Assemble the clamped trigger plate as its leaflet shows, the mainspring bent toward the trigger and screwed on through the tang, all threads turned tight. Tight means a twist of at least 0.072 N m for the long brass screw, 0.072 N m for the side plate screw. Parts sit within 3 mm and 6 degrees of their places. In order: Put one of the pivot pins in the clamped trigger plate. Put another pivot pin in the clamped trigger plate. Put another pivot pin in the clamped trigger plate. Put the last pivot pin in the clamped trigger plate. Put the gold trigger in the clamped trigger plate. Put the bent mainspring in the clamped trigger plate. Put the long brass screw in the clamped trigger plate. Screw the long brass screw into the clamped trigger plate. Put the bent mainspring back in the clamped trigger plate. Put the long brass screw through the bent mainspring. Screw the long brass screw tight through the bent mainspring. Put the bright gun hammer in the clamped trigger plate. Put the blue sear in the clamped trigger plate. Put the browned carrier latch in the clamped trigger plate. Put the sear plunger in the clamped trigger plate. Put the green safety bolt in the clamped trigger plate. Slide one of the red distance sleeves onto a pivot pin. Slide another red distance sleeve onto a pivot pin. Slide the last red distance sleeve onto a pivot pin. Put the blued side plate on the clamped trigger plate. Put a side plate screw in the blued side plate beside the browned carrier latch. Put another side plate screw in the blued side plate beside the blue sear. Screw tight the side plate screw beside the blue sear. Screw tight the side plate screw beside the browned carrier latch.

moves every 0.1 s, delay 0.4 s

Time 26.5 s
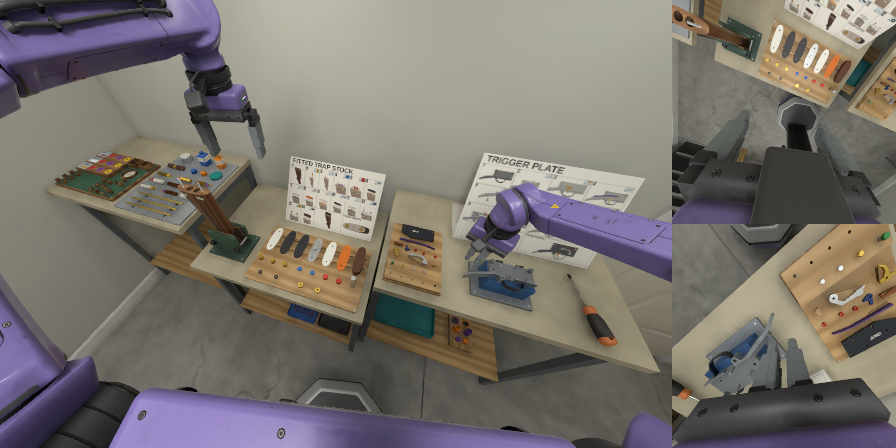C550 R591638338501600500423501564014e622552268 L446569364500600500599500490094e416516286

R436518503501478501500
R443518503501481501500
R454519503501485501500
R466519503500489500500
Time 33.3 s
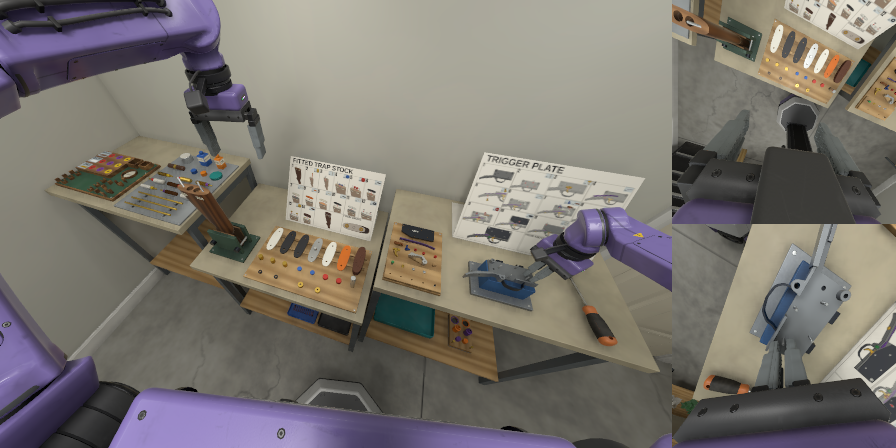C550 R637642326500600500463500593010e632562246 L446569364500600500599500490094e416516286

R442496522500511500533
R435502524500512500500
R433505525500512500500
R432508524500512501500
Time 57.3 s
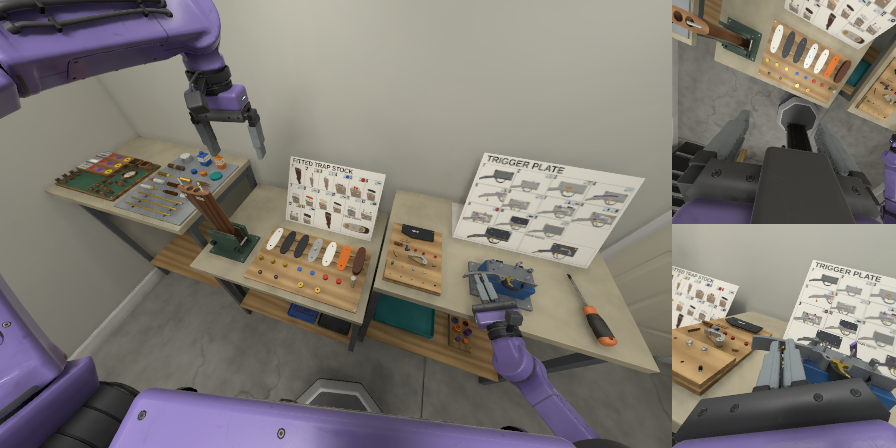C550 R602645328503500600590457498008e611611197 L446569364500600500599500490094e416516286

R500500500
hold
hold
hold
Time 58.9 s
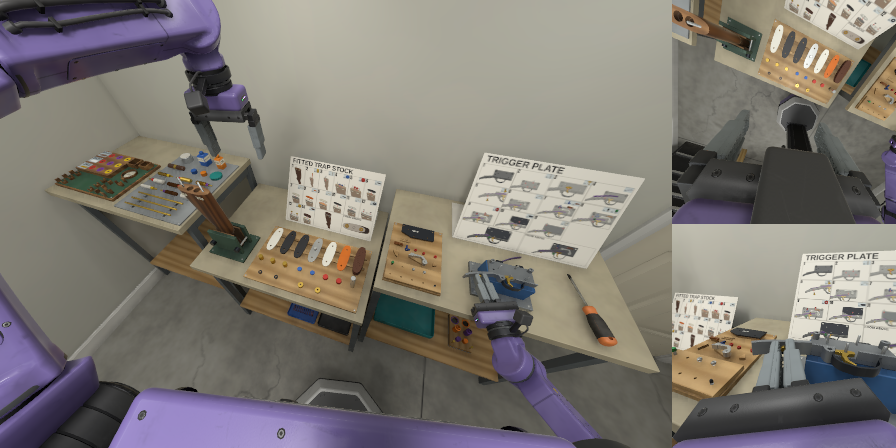C550 R602645328503500600600506497008e612610198 L446569364500600500599500490094e416516286

R500500500501500564500
R500500500501500564500
R499500500501500564500
R499500500501500564500
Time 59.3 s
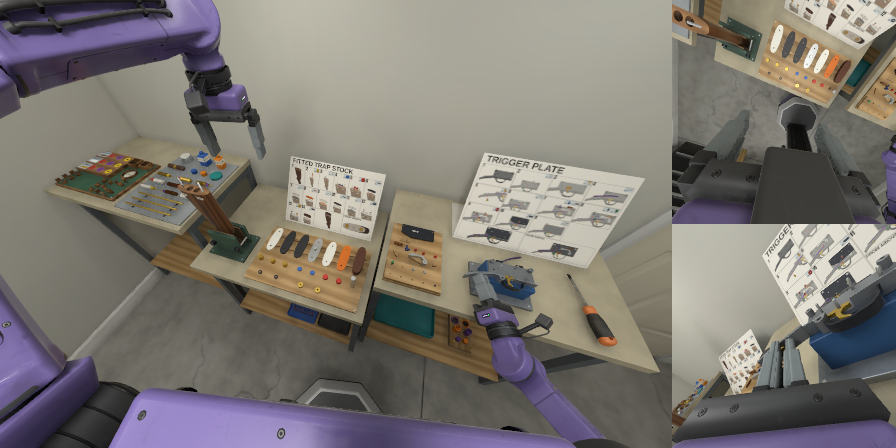C550 R602645328503499600574567498008e614608199 L446569364500600500599500490094e416516286

R500500500501500560500e504496503
R500500500501500542500
R500500500500500522500
R500500500500500507500
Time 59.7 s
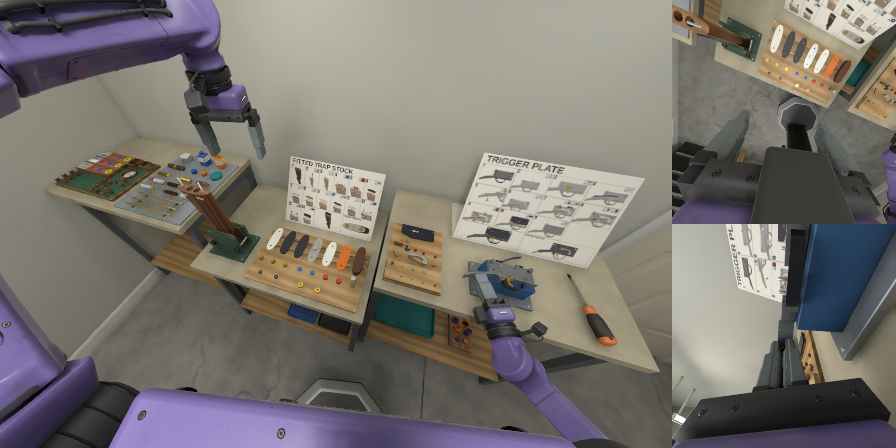C550 R602645328503500600506600500008e615608199 L446569364500600500599500490094e416516286

hold
hold
R500500500500500500510
R500500500500500500506
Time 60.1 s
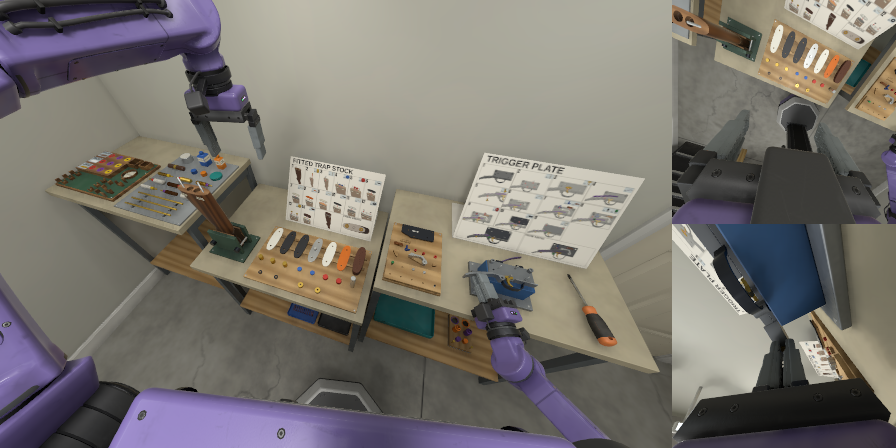C550 R602645328503500600469595501008e616607200 L446569364500600500599500490094e416516286

hold
hold
R500500500500500496500
R500500499500500477500
R500500499499500455500
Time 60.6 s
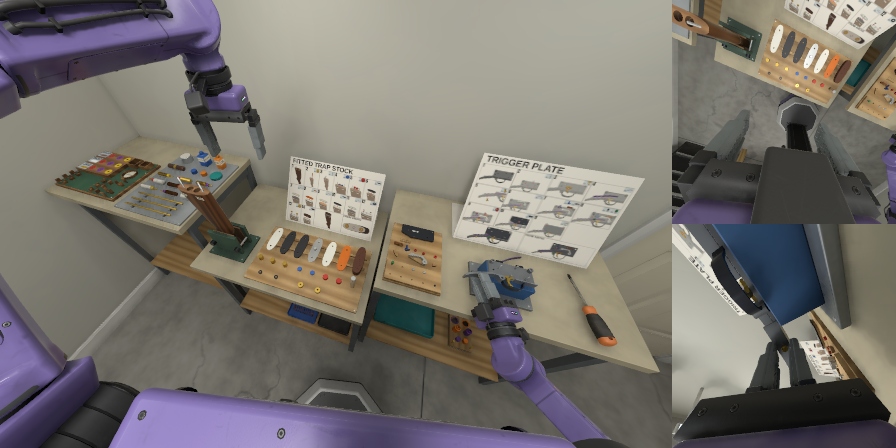C550 R602645328503500600469595501014e616607200 L446569364500600500599500490094e416516286

R500499499499500439500
R500499500498500434500e498502498
R500500500498500432500
R500500500498500432500
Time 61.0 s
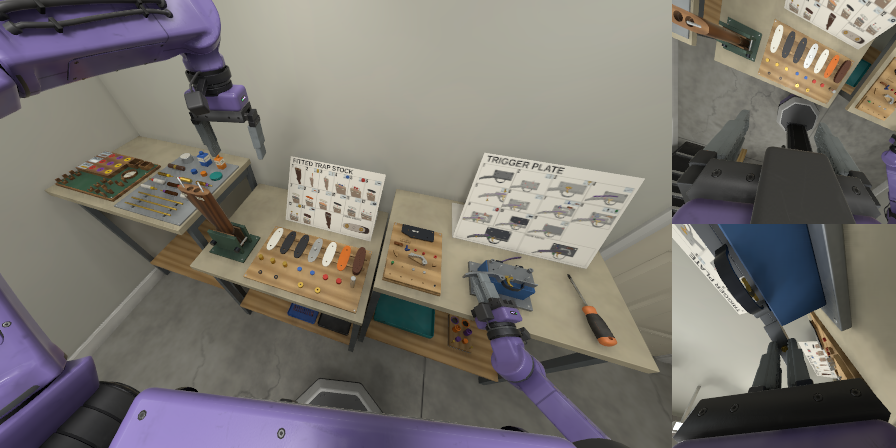C550 R602645328503500600492600501014e615607200 L446569364500600500599500490094e416516286

R500500500499500432500
R500500500499500432500
R500500500499500432500e495504498
R500500500499500432500
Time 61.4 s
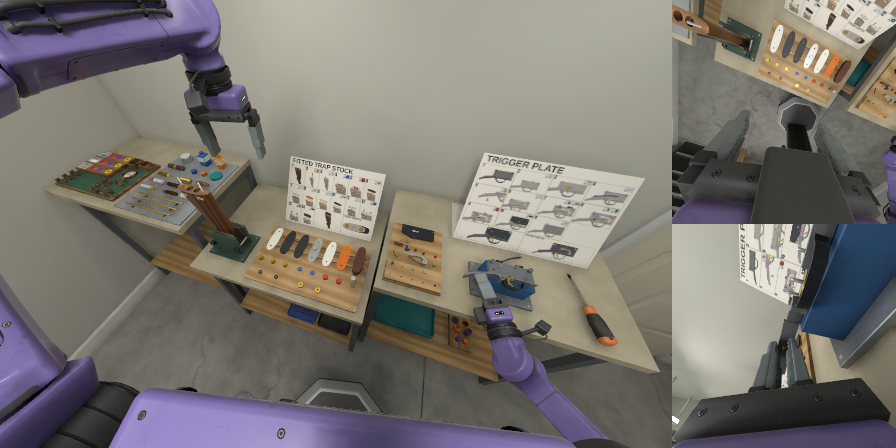C550 R602644328503500600566575498014e614608199 L446569364500600500599500490094e416516286

R500500500498500432500
R500500500498500432500
R500499500498500432500e496503498
R500499500499500432500e501500500
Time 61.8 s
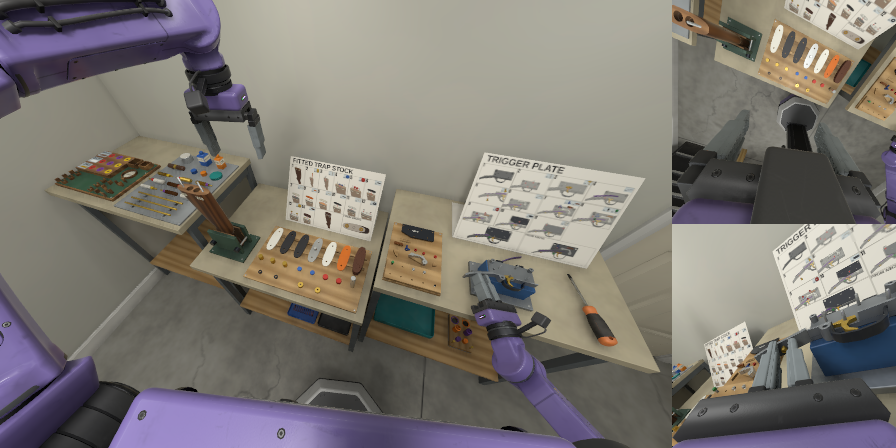C550 R602645328503500600600502497014e613610198 L446569364500600500599500490094e416516286

R500500500499500432500
R500501500499500432500e501500500
R500500500498500432500e500500500
R500500500498500436486e502498501
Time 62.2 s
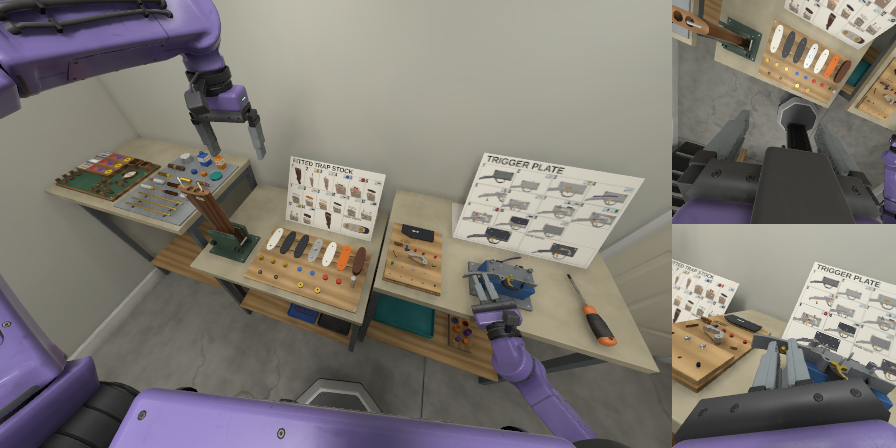C550 R602645328503500600570428498014e611611197 L446569364500600500599500490094e416516286

R500500500499500455500
R500500500500500476500
hold
R500499500500500502500
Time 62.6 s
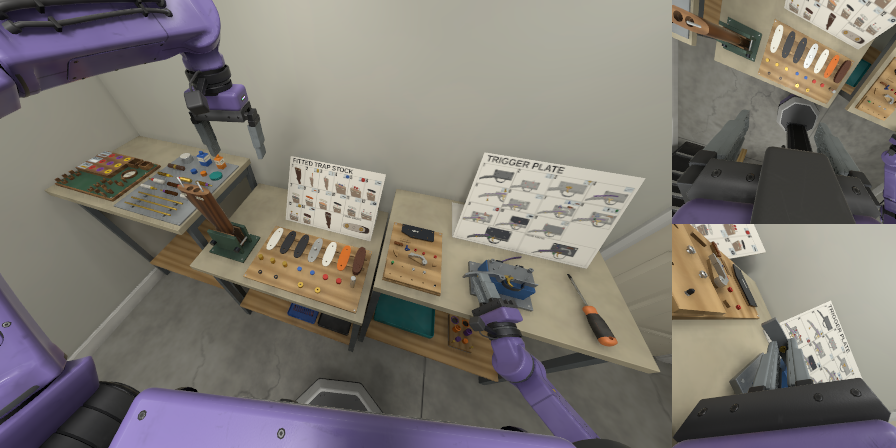C550 R602645328503500600496400500014e610611197 L446569364500600500599500490094e416516286

R500499500500500523500
R500500500501500545500
R500500500501500561500e509492505
R500500500502500567500
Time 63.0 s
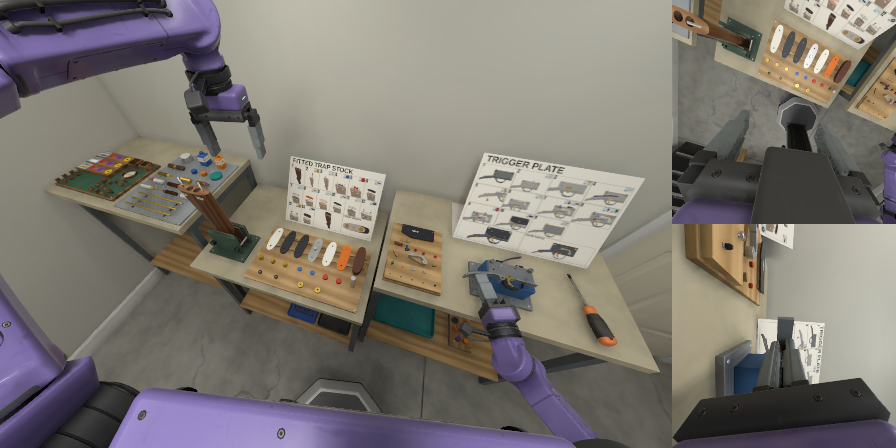C550 R602645328503500600476403500008e610611197 L446569364500600500599500490094e416516286

R500500500502500568500
R500500500502500568500
R500500500501500568500
R499500500501500568500
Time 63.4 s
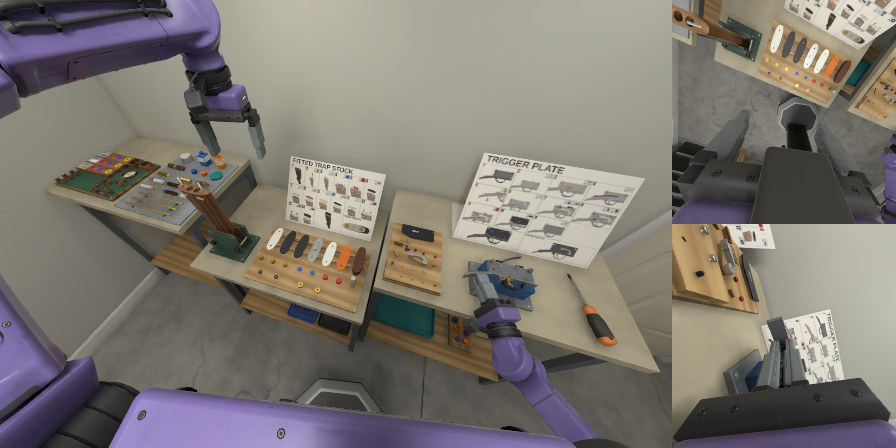C550 R602645328503500600537407499008e613609198 L446569364500600500599500490094e416516286

R500500500502500568500e505496503
R500500500502500568500
R500500500502500568500
R500500500501500568500
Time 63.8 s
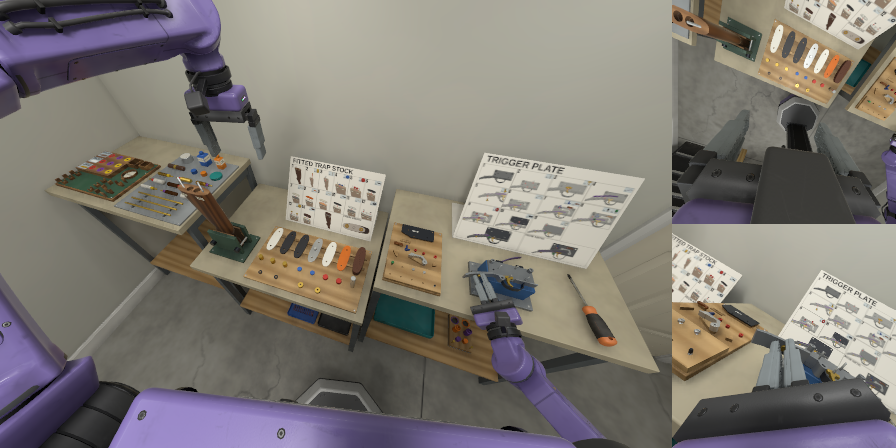C550 R602645328503500600593464497008e614608199 L446569364500600500599500490094e416516286

R500500500501500568500
R500500500501500568500
R500500500502500568500e503497502
R500500500502500568500
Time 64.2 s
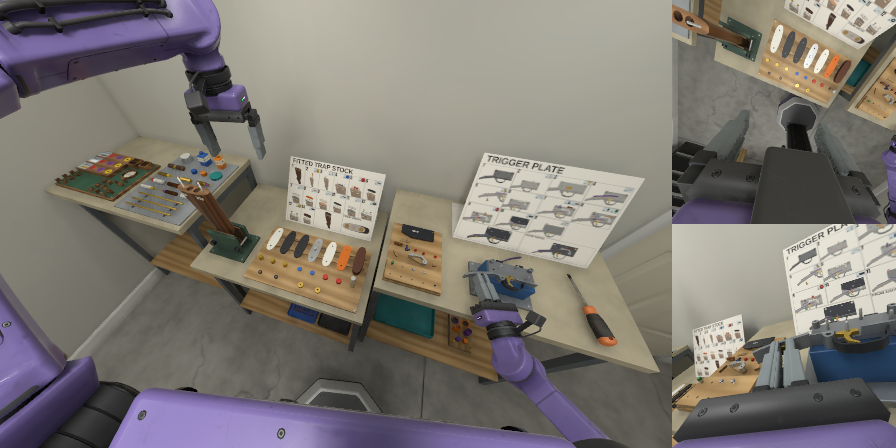C550 R602645328503500600590544497008e616607200 L446569364500600500599500490094e416516286

R500500500502500568500
R500500500501500564500
R500500500501500545500
R500500500500500524500
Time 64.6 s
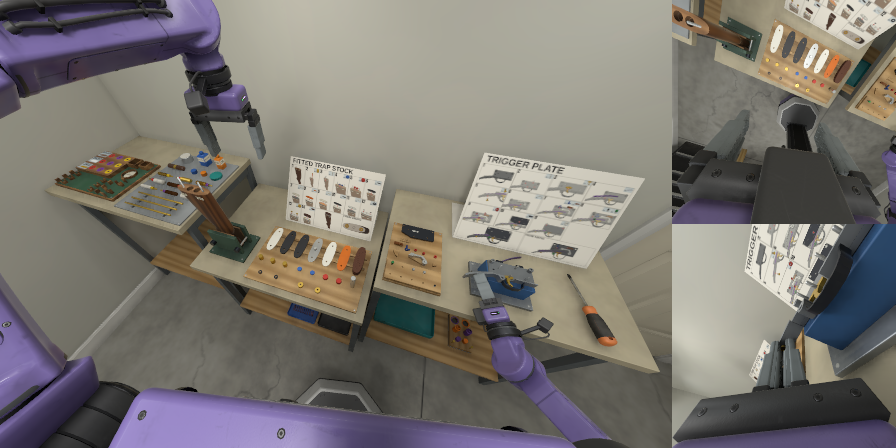C550 R602645328503500600539592499008e616606200 L446569364500600500599500490094e416516286

hold
hold
hold
R500500500500500499510
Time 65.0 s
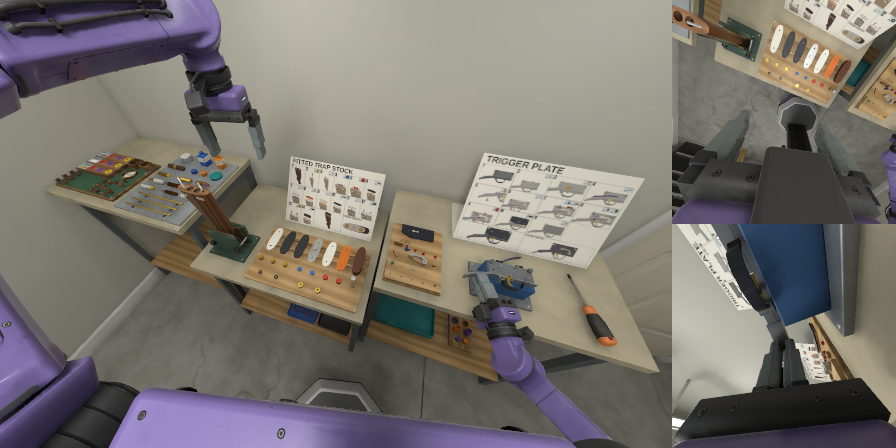C550 R602645328503500600471596501008e616606200 L446569364500600500599500490094e416516286

R500500500500500499506
R500500500500500496500
R500500500500500477500
R500500500499500455500e501499501
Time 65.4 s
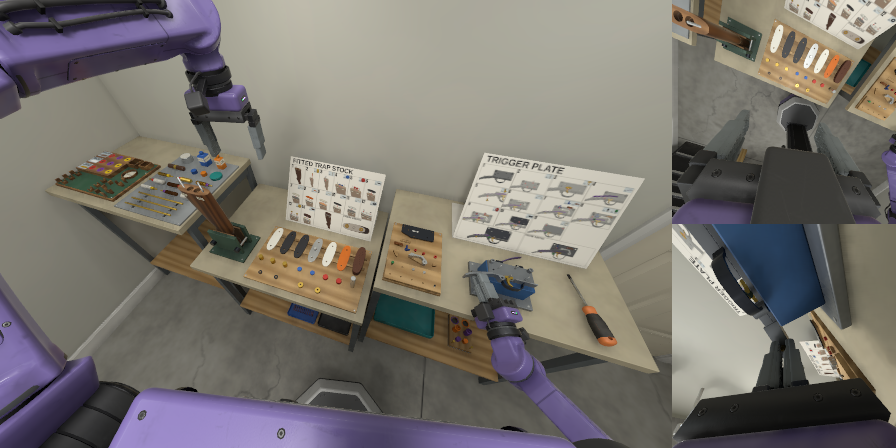C550 R602645328503500600469595501010e616606200 L446569364500600500599500490094e416516286

R500500500499500439500
R500499500498500434500
R500500500498500433500
R500500500498500432500e499501499
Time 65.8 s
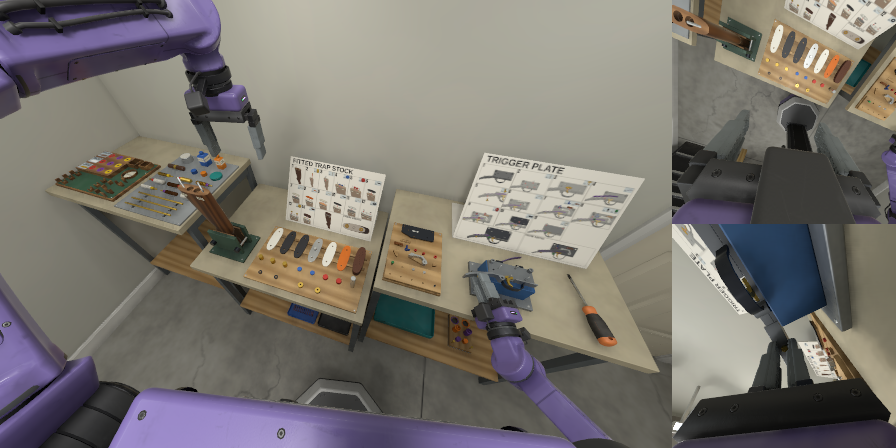C550 R602645328503500600483599501014e616606200 L446569364500600500599500490094e416516286

R500500500499500432500
R500499500499500432500
R500499500499500432500e499502499
R500499500498500432500
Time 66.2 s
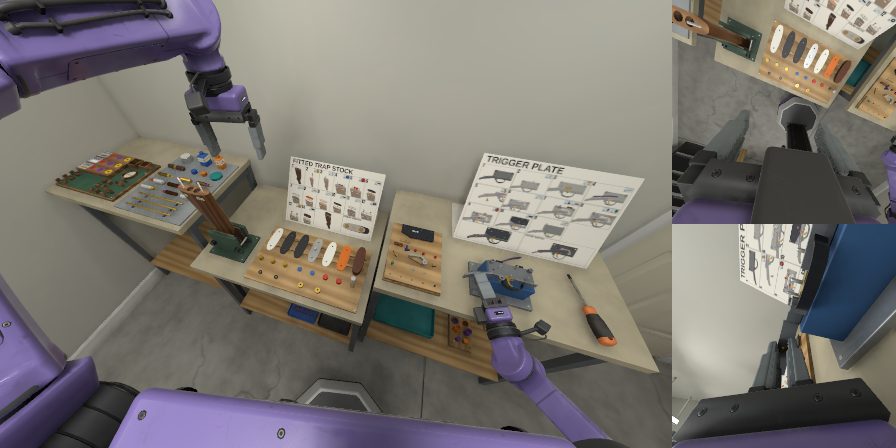C550 R602645328503500600558581498014e616607200 L446569364500600500599500490094e416516286

R499500500498500432500
R499500500498500432500
R500500500499500432500e497502498
R500500500499500432500
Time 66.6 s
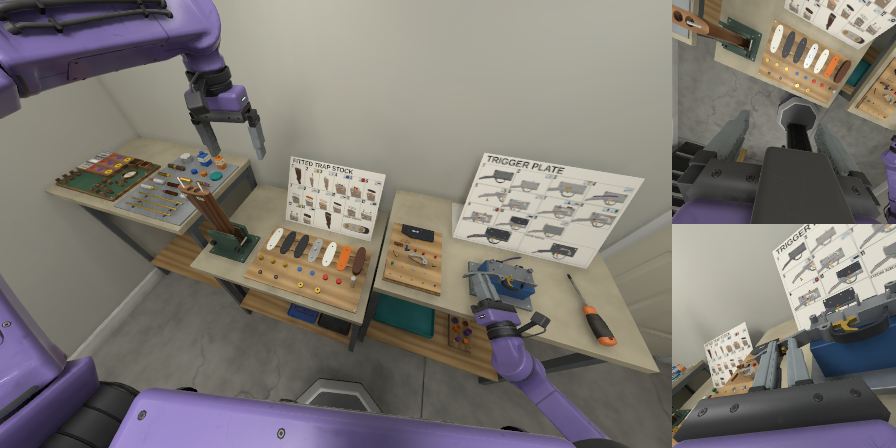C550 R602644328503500600600502497014e615607200 L446569364500600500599500490094e416516286

R500500500498500432500
R500500500498500432500e495504497
R500500500498500432500
R500500499499500435486
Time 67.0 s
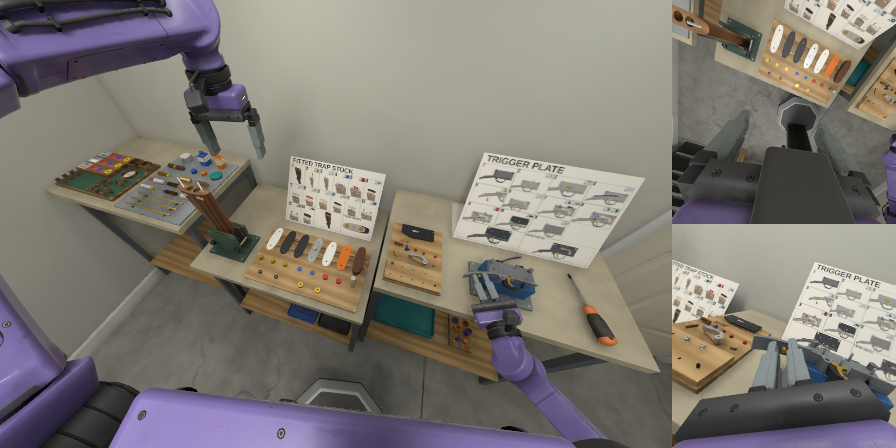C550 R602644328503500600577436498014e614608199 L446569364500600500599500490094e416516286

R500500499499500455500
R500500500500500477500
R500500500500500493500
R500500500500500502500
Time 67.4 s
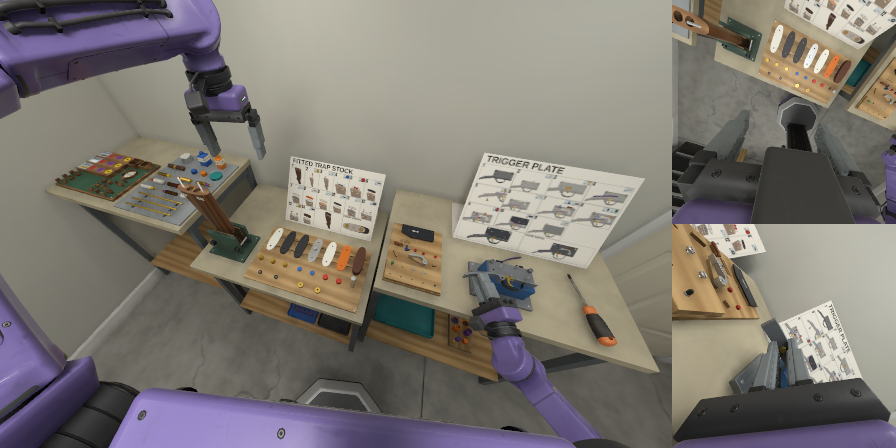C550 R602645328503500600506400500014e612610197 L446569364500600500599500490094e416516286

R500500500500500523500
R500500500501500545500e508494504
R500500500501500561500
R500500500502500566500
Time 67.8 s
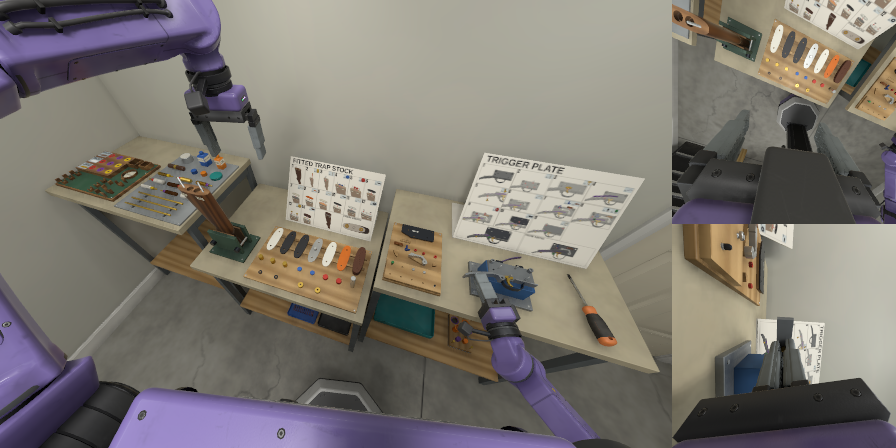C550 R602645328503500600476403500008e611611197 L446569364500600500599500490094e416516286

R500500500502500567500
R500500500502500568500
R500500500502500568500
R500500500501500568500e505495504
